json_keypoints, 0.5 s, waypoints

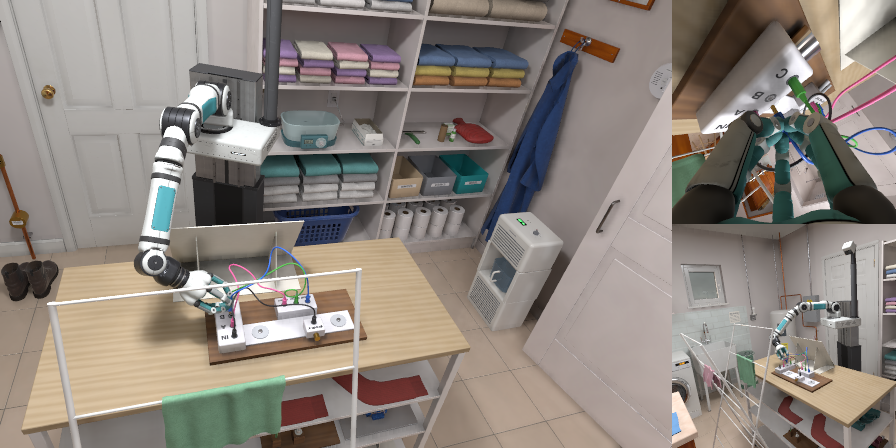R 666 262 110, -24 73 -64, -19 61 77, 8, tips 0 -11 145, 10 -4 145, 9 8 146, -9 8 146, -10 -2 145. Base. Camera 1570 604 1096, -82 -5 -57, -15 98 12
{"arm": {"points": [694.7, 174.8, 186.7, 669.0, 253.9, 99.1, 663.6, 270.8, 120.3], "thumb": [0.0, -10.9, 144.9], "index": [9.8, -3.6, 144.9], "middle": [9.1, 8.3, 146.0], "ring": [-9.1, 8.1, 145.7], "little": [-10.2, -2.4, 144.9]}, "base": [0.0, 0.0, 0.000]}

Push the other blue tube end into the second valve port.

{"arm": {"points": [695.1, 173.7, 175.4, 666.4, 259.1, 95.4, 662.9, 270.6, 111.5], "thumb": [0.0, -8.4, 143.6], "index": [6.0, -1.7, 142.8], "middle": [3.2, 5.0, 142.0], "ring": [-3.0, 4.0, 142.0], "little": [-6.3, -1.8, 142.8]}}
